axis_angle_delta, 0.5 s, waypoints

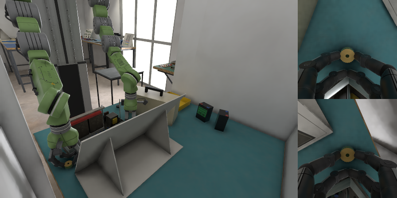R 593 -266 16, -1 0 -100, -46 -89 0, 20, tips 19 -17 146, 18 19 145, -18 6 142, -18 -4 141. L 556 71 19, 0 0 -100, 74 -67 0, 21, tips 19 18 146, 18 -19 147, -18 -6 142, -18 5 142. Base. Camera 1060 -357 494, -59 67 -45, 72 69 7

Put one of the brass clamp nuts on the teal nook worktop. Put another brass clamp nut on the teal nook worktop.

right position: 0.0 0.0 -0.1; rotation: -0.07 -0.87 0.48 0.3; gripper: 1.7; thumb: 0.0 -0.1 0.0; index: 0.0 0.0 0.0; middle: 0.0 0.0 0.0; ring: 0.0 0.0 0.0
left position: 0.0 -0.1 -0.1; rotation: -0.21 -0.96 0.19 0.3; gripper: 1.8; thumb: 0.0 0.0 0.0; index: 0.0 0.0 0.0; middle: 0.0 0.0 0.0; ring: 0.0 0.0 0.0
base: 0.0 0.0 0.0
